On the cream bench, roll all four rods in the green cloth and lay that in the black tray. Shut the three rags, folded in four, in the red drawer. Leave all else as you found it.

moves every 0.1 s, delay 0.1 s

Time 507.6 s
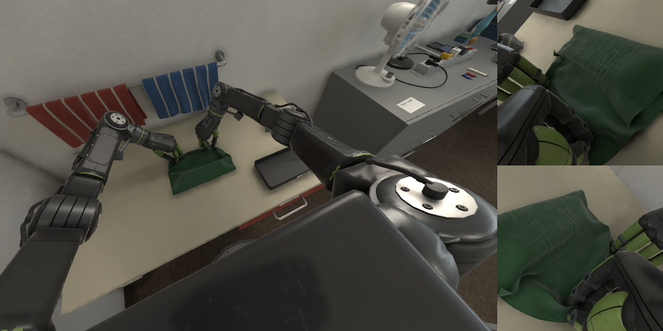C558 R463636362498600498428497431000t516541623i523553625m504551624r487548622l472549610e531578331 L428636344503600500401503486000t515454621i521447625m504450624r487452622l472451609e411583271 E474557

R502494497i497487495m501496499 L501493497502498500500
R502491497502502502500 L501491496503498500500
R501489496502503502500 L502489496503497500500
R502489496502503502500t502519492i499486495 L501489496503497500500
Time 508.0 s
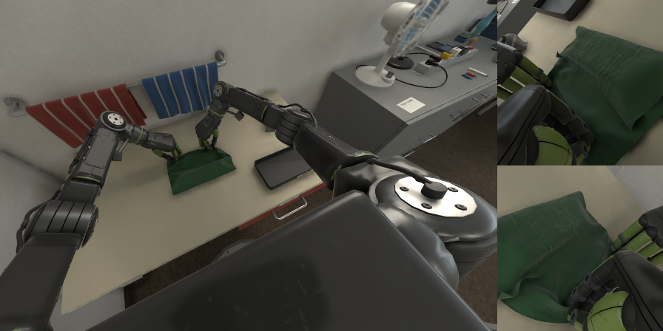C558 R463634361496600500427497432000t516541624i521553626m504551624r487547622l472549610e535579331 L428634344503600503401503484000t515454621i521447625m504450624r487453622l472451609e409585268 E474557

R502489497502503503500 L501490496503497500500
R502492497m500496498 L501491497r500498500l500499500
R501495497500502501500i497486494m500495498e505497502 L502494498501499500500t502489496i499511496m501503499r500496500l500496500
Lt501498499i499506498m501501500
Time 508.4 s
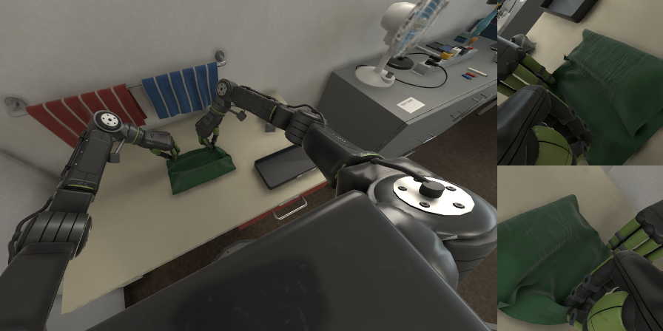C558 R464630361493600503424497435000t516541624i523552626m504551625r487547622l472549610e541580332 L428630343502600507402504480000t515454621i521447625m504450624r487453622l472451609e406587264 E474557

R501498500 L500499498t500505502i500502500m500499501
Lt500504501
hold
Lt500502500i500501499m500499500r500498500l500499500
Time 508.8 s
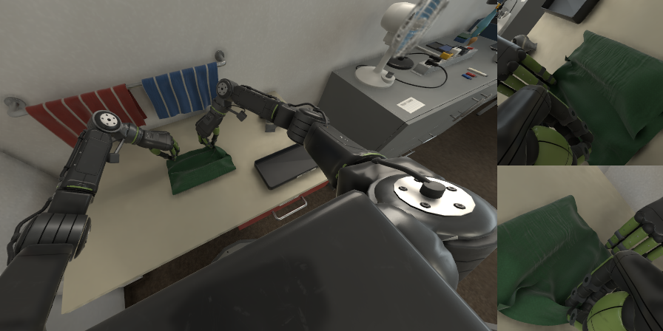C558 R464630360493600502423496436000t516541624i523553626m504550625r487547622l472549610e542579332 L428630342502600507402504480000t515458623i522447626m504450625r487449622l472447609e406587264 E474557

R500499499 L501499500t500510501i500492501m500492501r500491501l499492501
L501499501499501500500t500520501i501484501m500482501r500484501l498482501
R500500499 L501499501t500523501i500477500m500479501r500481500l500480500
R500501499 L501499501498502500500m500486499r501487499l501487500
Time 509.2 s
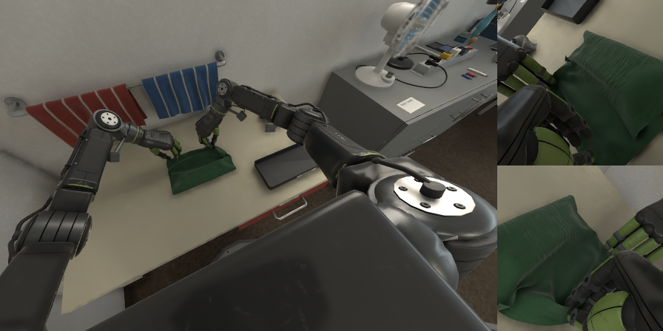C558 R464630360493600502423496436000t516541624i523553626m504550625r487547622l472549610e542579332 L429630343502600506402504481018t515471624i522438627m504438626r487438623l471435611e406587265 E474557

R499501498 L502499502498503500500t501508500i499490499m500490499r500491499l501491499
R499501498 L502499502498503500500r500493500l501494499
R500501499499500499500 L502501502497502500500
R500501499 L502503502497502500500r500497500
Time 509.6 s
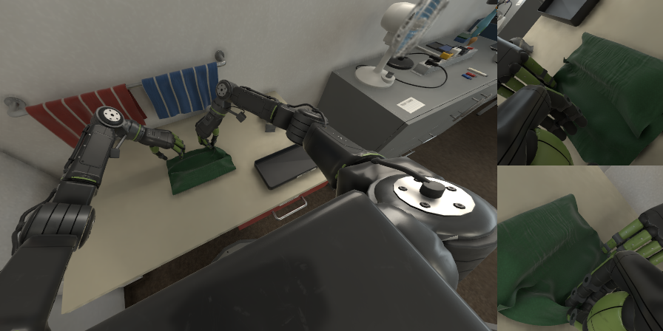C558 R463631360493600502423496436000t516541624i523553626m504550625r487547622l472549610e542579332 L429630344503600503401503484043t515483624i521424626m504425625r487425622l472423609e408584268 E474557

R500501499 L501505501
R500501499 L501507500500501500500
R500501499499500500500 L500508499500501500500
L500508498
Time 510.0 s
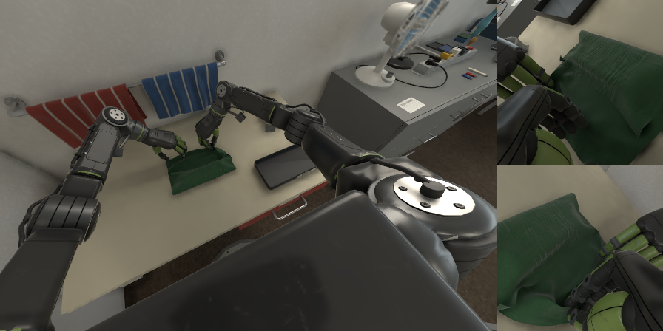C558 R463632360494600501423496436000t516541624i523553626m504550625r487547622l472549610e540579332 L430633345503600501401503486044t515483624i521424626m504424625r488423622l472421609e411582271 E474557

R500500499 L500507499
R499500499 L501506499
L501504499
R500500499 L500502498
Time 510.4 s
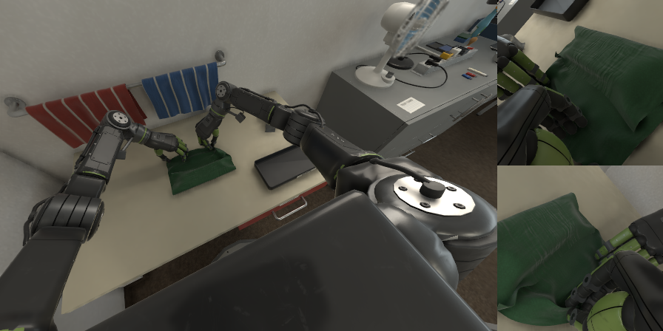C558 R463633360494600500423496436000t516541624i523553626m504550625r487547622l472549610e539579332 L430636345503600500401503486044t515483624i521424626m504424625r488423622l472421609e412583272 E474557

L500502498
Lt499499501
hold
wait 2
L501502498t499490500i500510500m500509501r500510500l500510500
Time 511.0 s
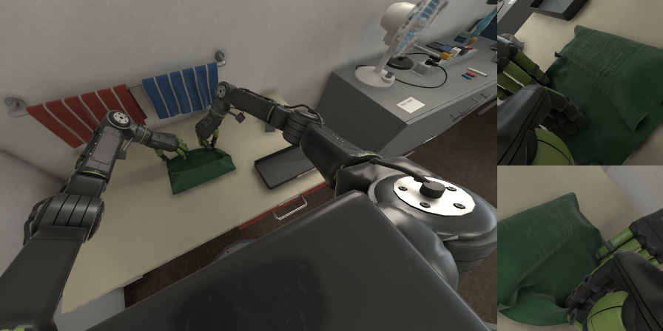C558 R463633361494600500423496436000t516541624i523553626m504550625r487547622l472549610e539579332 L429636345502600501401502486043t515482625i521424626m504424625r488423622l472421609e412583272 E474557

L502502498t500487500i500512500m500511501r500512500l500512500
L503503499i500512500m500512500r500512500l500512500
Lt501489498i500504499m500502499
L504503498t501480495i499508498m500504498r500506500l500506500
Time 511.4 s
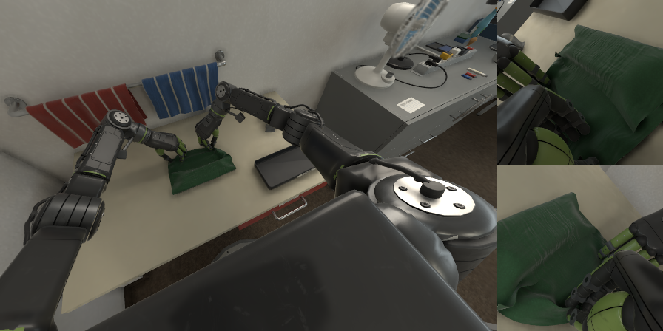C558 R463633361494600500423496436000t516541624i523553626m504550624r487547622l472549610e539579332 L430636346502600501401502486025t515475625i521436626m504436626r488435622l472433609e413583272 E474557

R501499499 L504503498t502476493i499510497m500505498r500505500l500505500
L503502498
L502500498
L502500498t500497499i500504499r500502500l500502500
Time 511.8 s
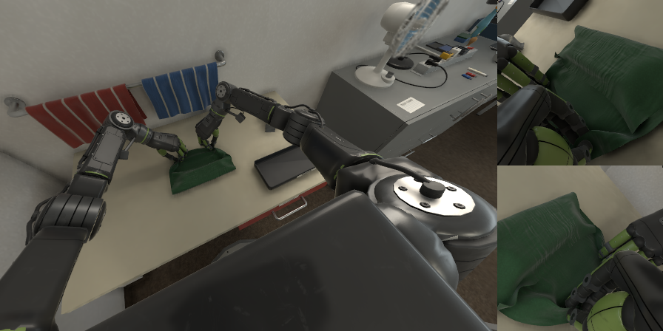C558 R463633360494600500423496436000t516541624i523553626m504550625r487547622l472549610e539579332 L431637345503600501401503487001t516457621i520442624m504440624r488441622l472439609e413583272 E474557

L502500498t500501501i500502500m500500501r500502500
Lt500503501i500501500r500502500l500502500
Lt499504502r500502500
Lt500505502i500500501r500502500l501502500
Lt500504502i500499501
Lt500502501i500500501
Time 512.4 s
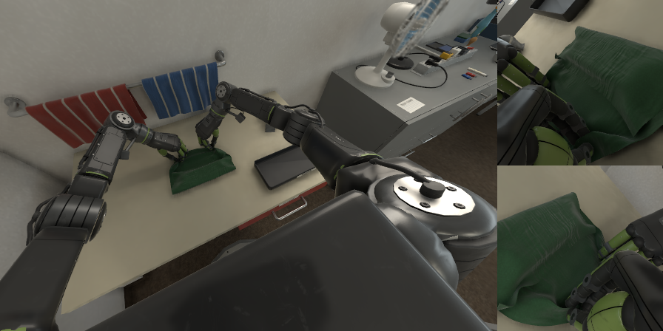C558 R463633360494600500423496436000t516541624i523553626m504550625r487547622l472549610e539579332 L431637345503600501401503486004t516460622i520443624m504440624r488444622l472441609e413583272 E474557

Lt500493498i500504499m501503500r500501500l500501500
Lt502485494i500509497m501506498l500501500
Lt502480492i500511496m501507498r500502500l500502500
L500500498m500506498
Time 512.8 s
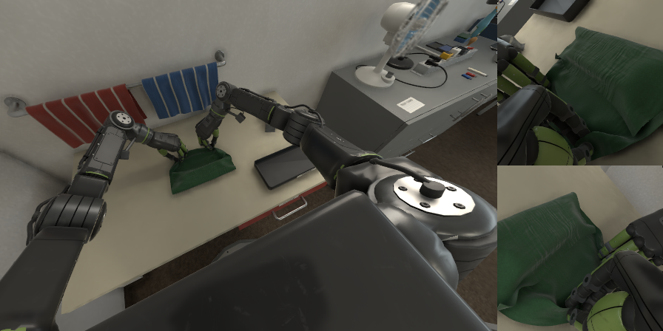C558 R463633360494600500423496436000t516541624i523553626m504550625r487547622l472549610e539579332 L431637345503600501401503486001t516459622i521444625m504442625r488445622l473443609e413583272 E474557

L501500498t502482492i499511496
Lt502481492i499512496m500506498r500501500l500501500
Li499513495r500501500l500501500
Lr500502500l500502500
L501500498t502480491m500507497
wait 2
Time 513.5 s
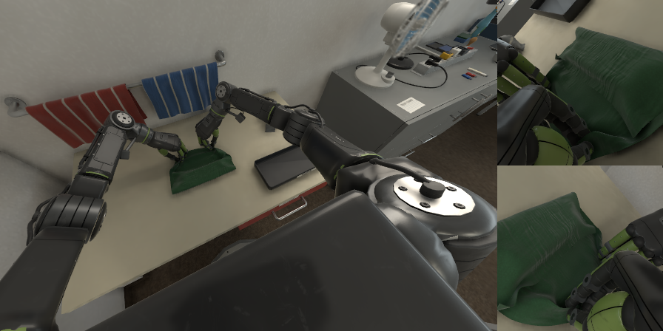C558 R463633360494600500423496436000t516541624i523553626m504550625r487547622l472549610e539579332 L432636345503600501401503486000t516458623i521444625m504443625r488448622l473446609e413584272 E474557

R500498499 L501498498501499500500
R501497498 L500495497
R501495498 L499492496502498500500i499514495
R501494498501500500500 L500489496503497500500
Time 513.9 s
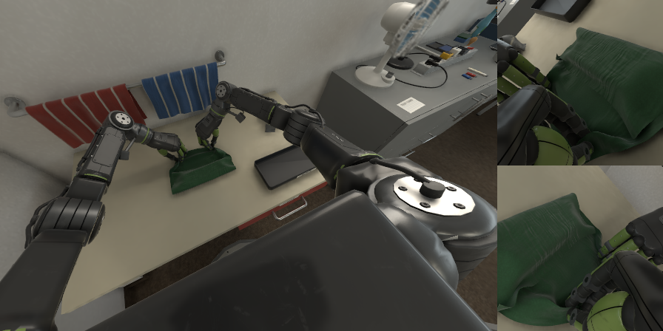C558 R463632360494600500423496436000t516541624i523553626m504550625r487547622l472549610e540579332 L432635345503600502401503485000t516458623i521444625m504444625r488449622l473447609e412584270 E474557

R501494497502500501500 L499488496503497500500
R502494497 L499488496503497500500r500501500l500501500
R502496499501500500500 L500490496502497500500t502479491
R501496499501500500500 L501493497502498500500e494500496
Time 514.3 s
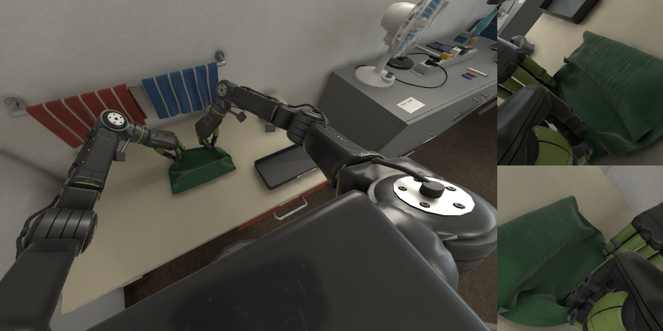C558 R463630360493600502423496436000t516541624i523553626m504550625r487547622l472549610e542579332 L431631344502600506402504481000t516458623i520444625m504444625r488449622l473447609e408587266 E474557

L500496498
Li500515494
L500499499m501507497
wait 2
R500497498501500501500 L501497498
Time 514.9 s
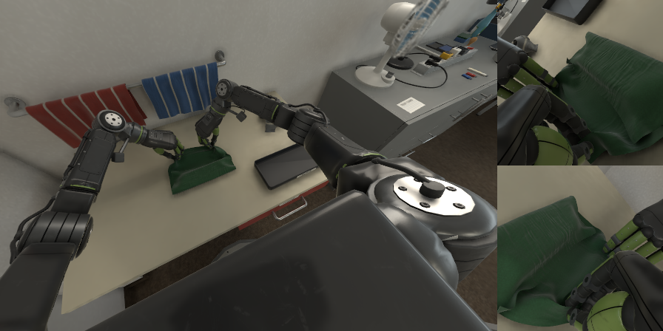C558 R463630360493600503423497436000t516541624i523553626m504550625r487547622l472549610e543579332 L431630343502600507402504480000t516458623i521444626m504444625r488449622l473448609e406587264 E474557

R501496497502501501500 L501495497502499501500
R503494496503502501500 L501494496503498502500
R503492494503503502500 L502492494504497502500
R503490493504503503500 L504490493504497501500
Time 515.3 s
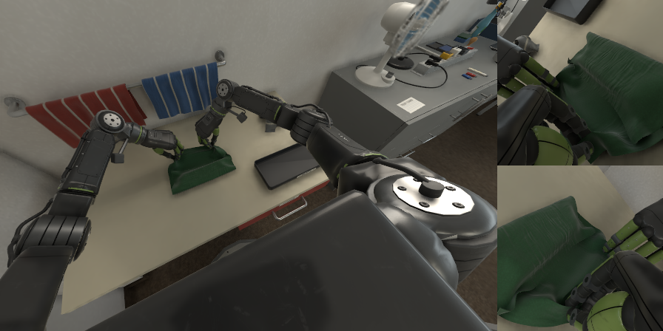C558 R464629359492600506422497437000t516541624i523553626m504550625r487547622l472549610e546579332 L432628343501600510402503478000t516458623i521444626m505444625r488449622l473448609e405588262 E474557

R504490492505503503500 L504490492505497502500
R504490492505503503500 L504490492506496502500
R504490491505504503500 L504491491506496502500
R504491491505504504500 L504492491506497502500
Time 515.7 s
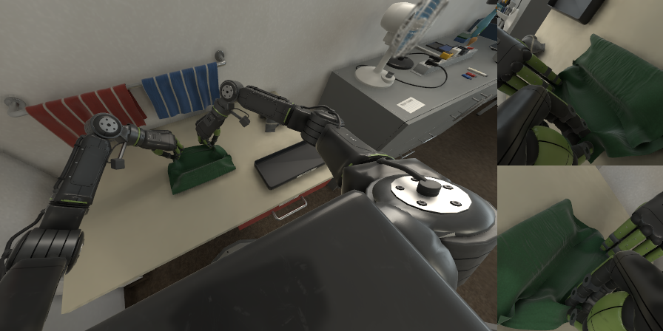C558 R465625356488598513420498440000t516541624i523553626m504550624r487547622l472549610e553580332 L433625340497598517404502473000t516458623i521444626m505444625r488449622l473448609e402591256 E474557

R505492490506503504500 L505492490506497502500
R505493489506503504500 L505493489507496502500
R505494488506503504500 L505493489507496502500m500507497
R506494489506503504500 L505495488507497502500
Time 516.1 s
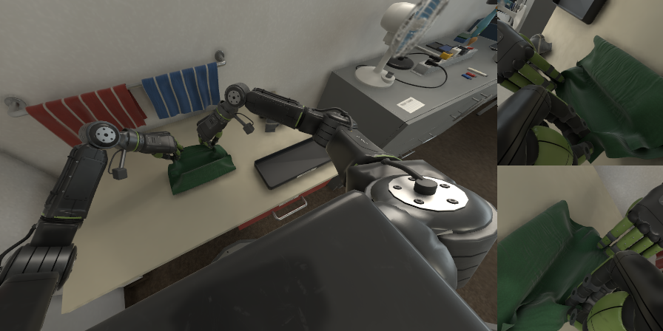C558 R467622353484596522417498445000t516541624i523553626m504550624r487547622l472549610e562581331 L435621337493596527405502468000t516458623i521444626m505444625r488449622l473448609e399594249 E474557

R506494489506503504500 L505495489507498502500
R505495488506503504500e517499496 L505495489507497503500
R505496488506503504500 L505496488507497502500
R505497489505502504500 L506497489506498502500
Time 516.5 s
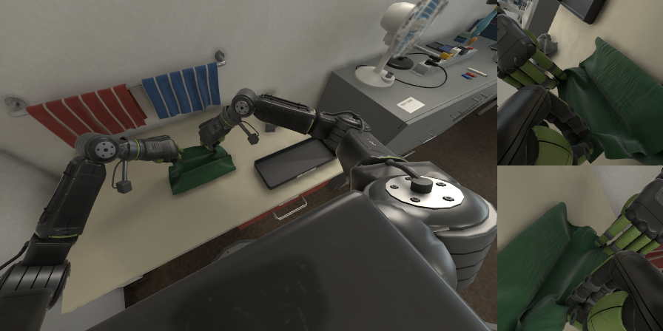C558 R469619349479592532414498449000t516541624i523553626m504550624r487547622l472549610e570581329 L436619333488592536407502464000t516458623i521444626m504444625r488449622l473448609e397597242 E474557

R505497490504502504500 L505497491505498502500
R503498493503502503500 L503498493504499501500
R502499495502501501500 L502499494503500500500
R501499497502500500500
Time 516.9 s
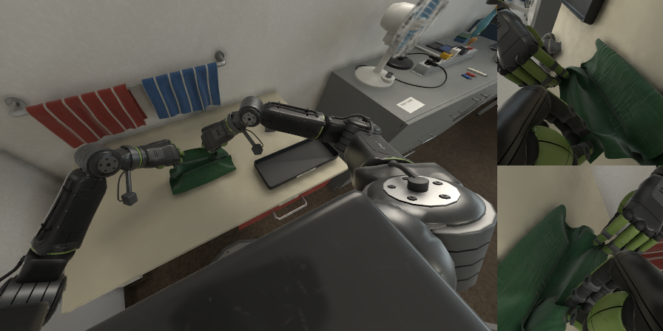C558 R470618345475589538413497451000t516541624i523553626m504550624r487547622l472549610e575582327 L438618329485589543408503462000t516458623i521444626m504444625r488449622l473448609e396599237 E474557

hold
hold
hold
R501497498501500501500 L501498498501499501500
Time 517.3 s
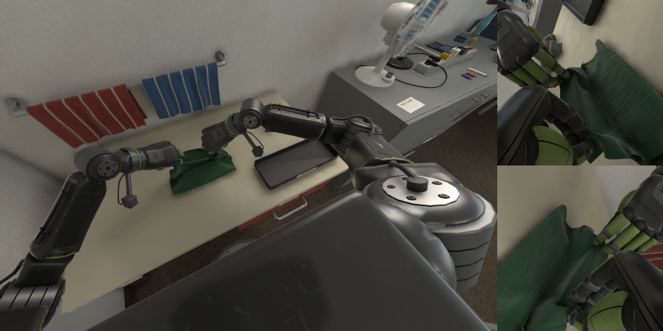C558 R471619345475588540413497451000t516541624i523553626m504550624r487547622l472549610e576582326 L438618329485588544408503462000t516458623i521444626m504444625r488449622l473448609e396600235 E474557

R501496497 L502496497502499501500
R502494496502501502500 L502494495503499501500
R503493495504502503500 L502493495504499501500
R504494492505502503500 L504494493506498502500
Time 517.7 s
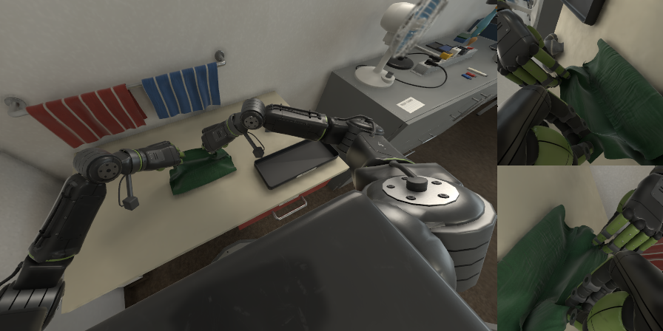C558 R471617344474587541412497452000t516541624i523553626m504550624r487547622l472549610e577582326 L439617328483587546408503461000t516458623i521444626m504444625r488449622l473448609e396600234 E474557

R504495491506502504500 L505495491507498502500
R505497490506502504500 L505498489507499502500
R505499489506501504500 L505500488507499502500
R505502488506501504500 L505502488506498502500
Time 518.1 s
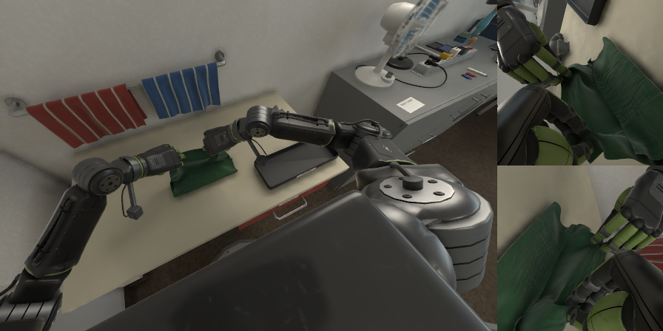C558 R473615341471582549411496454000t516541624i523553626m504550625r487547622l472549610e581583323 L440615325480582554409505459000t516458623i521444626m504444625r488449622l473448609e396602229 E474557

R505502489505501504500 L504502489506498502500
R505502491504501503500 L504503491505499502500
R503503492503501502500 L504503492504500501500
R502503494502501501500 L503502494
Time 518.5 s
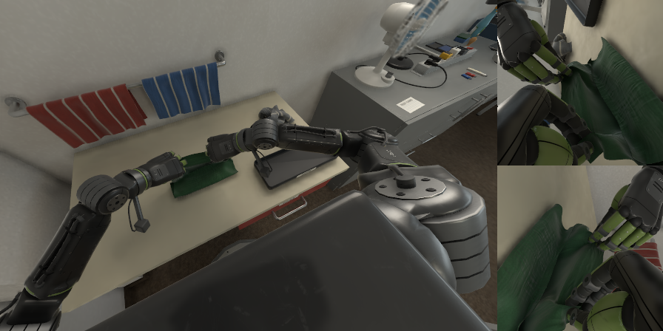C558 R474616337467576556411494455000t516541624i523553626m504550625r487547622l472549610e586586319 L442616321476576560410506457000t516458623i521444626m504444625r488449622l473448609e397605222 E474557

R502501496502500501500 L502502496501500501500t502479490
R501500497 L501501498501500501500
hold
hold
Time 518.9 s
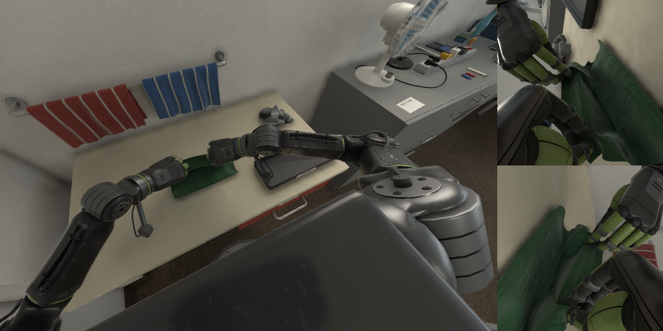C558 R475617336466574558411494455000t516541624i523553626m504550625r487547622l472549610e587587318 L443617319476574562410506458000t516458623i521444626m504444625r488450622l473448609e397605220 E474557

hold
R500499500 L500499500
R499500502 L499500501
R498502504 L498502503
R497503505 L497503505
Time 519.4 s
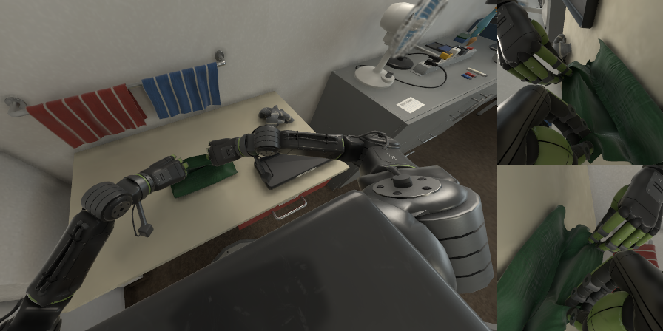C558 R475618336466574558411494455000t516541624i523553626m504550625r487547622l472549610e587587318 L443617320476574563410506458000t516458623i521444626m504444625r488450622l473448609e397605220 E474557

R497504506 L497504506
R497504507 L497504507
R496504507 L496504507
R496504507 L496504507
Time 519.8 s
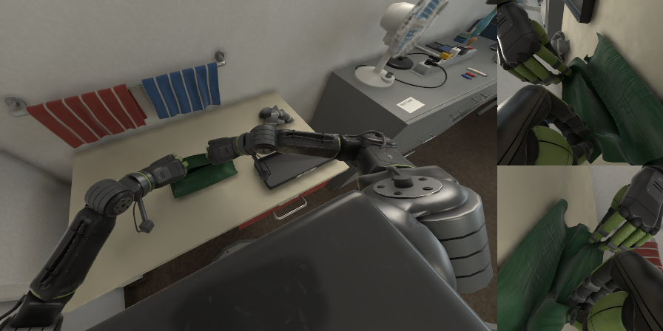C558 R473620339466574558411494455000t516541624i523553626m504550625r487547622l472549610e585588318 L441620323475574563410506458000t516458623i521444626m504444625r488450622l473448609e398605221 E474557

R497504507 L496504507
R497503506 L497503506
R498502504 L498502504
R499501502 L499501502
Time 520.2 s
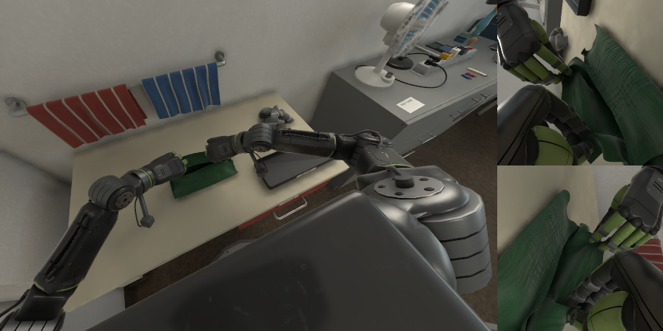C558 R472622342466574558411494455000t516541624i523553626m504550625r487547622l472549610e583588319 L440622326476574563410506458000t516458623i521444626m504444625r488450622l473448609e398605223 E474557

L499500500
hold
hold
hold
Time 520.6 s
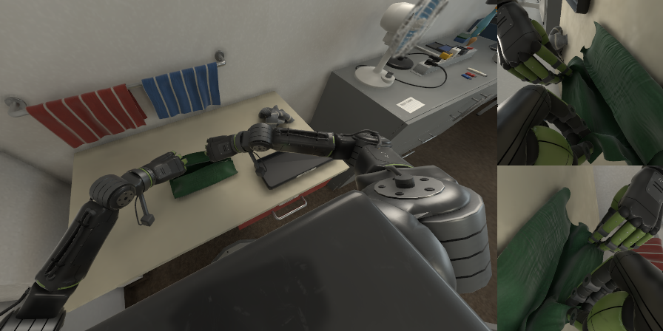C558 R471622343466574558411494455000t516541624i523553626m504550625r487547622l472549610e583588319 L439622327476574563410506458000t516458623i521444626m504444625r488450622l473448609e398605223 E474557

R501499497 L501499497
R502500495501500500500 L502500495501500500500
R504500493502500501500 L503500493502499501500
R504500491503500501500 L504500491503499501500
R505501489503500501500 L506501489503500501500
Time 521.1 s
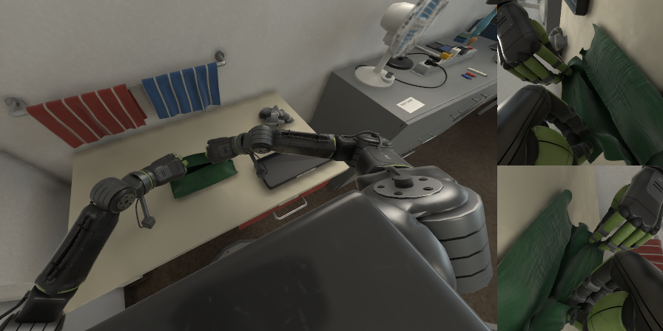C558 R472623341465573559411494455000t516541624i523553626m504550625r487547622l472549610e584589318 L440622325475573563410506457000t516458623i521444626m504444625r488450622l473448609e398606221 E474557

R506503488503500502500 L506503488503500502500
R506503488503500502500 L506503488503500502500
R506503488503500501500 L506503488503500501500
R506503488503501501500 L505503488503500501500
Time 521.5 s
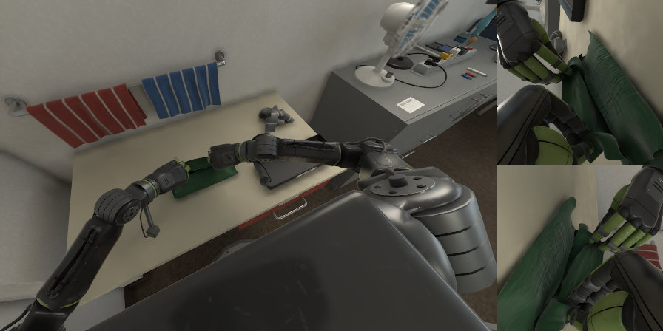C558 R474624337464570562411494455000t516541624i523553626m504550625r487547622l472549610e587591314 L442624321473570567410506457000t516458623i521444626m504444625r488450622l473448609e399608216 E474557

R505504487503500502500 L505504488503500502500
R505504488503500502500 L505505488503500502500
R506504489503500501500 L506505488503500501500
R506505489503500501500 L506505488503500501500
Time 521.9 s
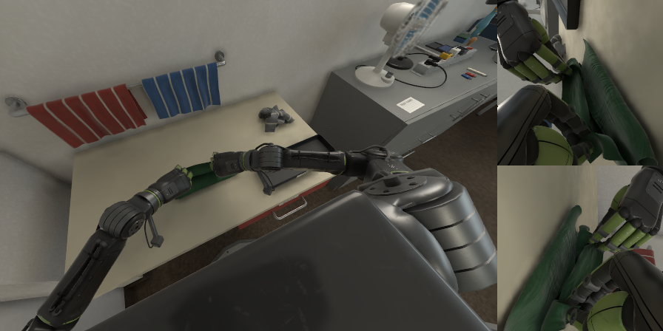C558 R477626332462566565411494455000t516541624i523553626m504550625r487547622l472549610e591594310 L444626316472566570410506458000t516458623i521444626m504444625r488450622l473448609e401609209 E474557

R505506488503500501500 L505505489502500501500
R505506489502500501500 L505506489502500501500
R505506490502500501500 L505506490
R504506491 L504506491501500501500
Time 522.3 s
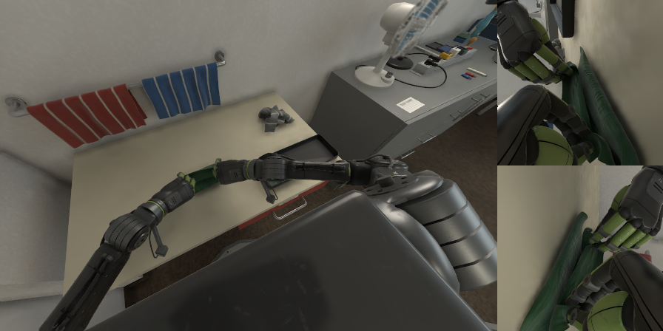C558 R479628327461563567411494455000t516541624i523553626m504550625r487547622l472549610e593596304 L447628311471563572410506458000t516458623i521444626m504444625r488450622l473448609e403610203 E474557

R503505492 L504506492
R503504494 L503504494
R502503496501500500500 L502503497501500500500
hold
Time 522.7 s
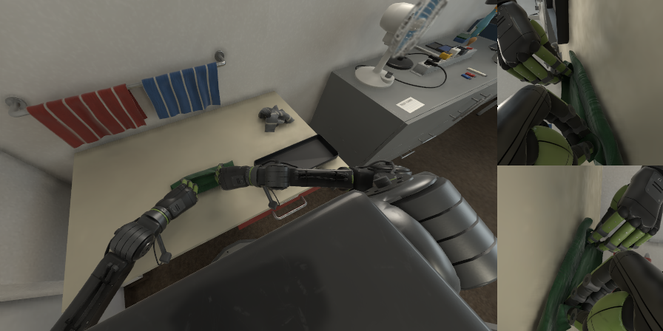C558 R481630324461562568411494455000t516541624i523553626m504550625r487547622l472549610e595598301 L449630308470562573410506458000t516458623i521444626m504444625r488450622l473448609e405611199 E474557

R500500499 L500500499
hold
hold
hold
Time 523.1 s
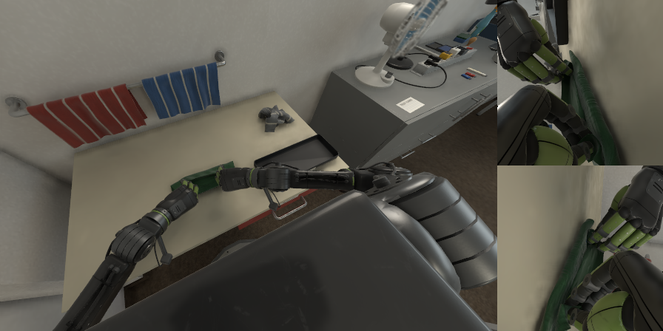C558 R481631324461561569411494454000t516541624i523553626m504550625r487547622l472549610e595598300 L449631308470561573410506458000t516458623i521444626m504444625r488450622l473448609e405611199 E474557

hold
L499500500
R499500500 L499500501
hold
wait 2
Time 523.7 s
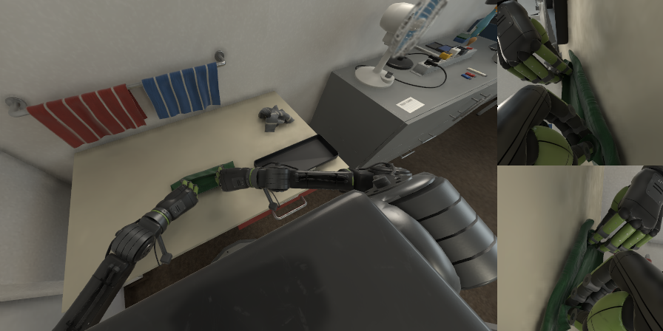C558 R481631324461561569411494454000t516541624i523553626m504550625r487547622l472549610e595598300 L448631308470561573410506458000t516458623i521444626m504444625r488450622l473448609e405611199 E474557

R500499500501500501500 L500499500502500501500
R500498500503501502500 L500498500504500501500
R500497499505501504500 L500497499506500502500
R500496499507501505500 L501496499508499503500
R500496499508501505500 L501496499509499503500
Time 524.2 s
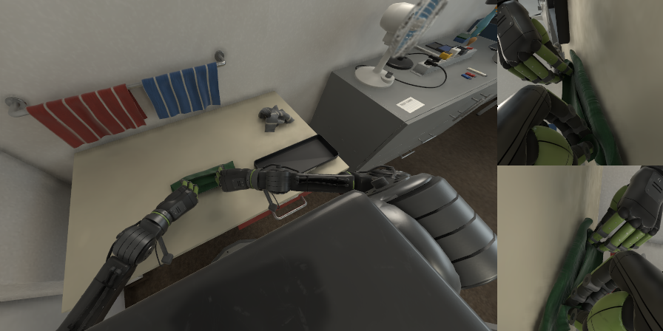C558 R480630324459557571411493455000t516541624i523553626m504550625r487547622l472549610e596600297 L449630308469557576409507458000t516458623i521444626m504444625r488450622l473448609e406611197 E474557

R500496499508501505500 L501496500509499503500
R499497499507500504500 L501497500507500503500
R499498500505500503500 L500498500505500502500
hold
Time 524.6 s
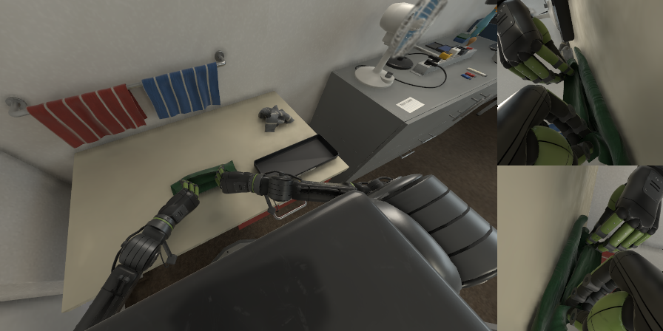C558 R480629324456546577411492455000t516541624i523553626m504550625r487547622l472549610e597603290 L449628309466545582410508458000t516458623i521444626m504444625r488450622l473448609e411612193 E474557

R500499500
hold
hold
Rm501496498 L500499499
R501500500t501512495i498492496m501500499r500504500l499504500 Lt501487494i499509496m500503498r500497500l499497500
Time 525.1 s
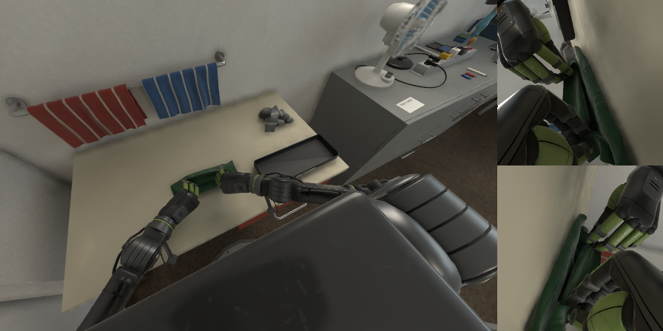C558 R480628324456544578411492455000t516541624i523553626m504550625r487547622l472549610e597604289 L449628309465543583410508458000t516458623i521444626m504444625r488450622l473448609e412613192 E474557

R502500499t500498499i498505500m500508500r500512500l499511500 L499500498t499502499i500499498m500497499r500492500l498491501
R502499499t499489501i499512500m500512500r500515500l499514500 Lt499512501i500493499m500492500r500487500l500486500
Rt499485502i499513500m500513501r500511500l500514500 L499499498t499514502i500491500m500492501r500491499
R501500500i499508499r500508500l501507500 L499499498r500492500
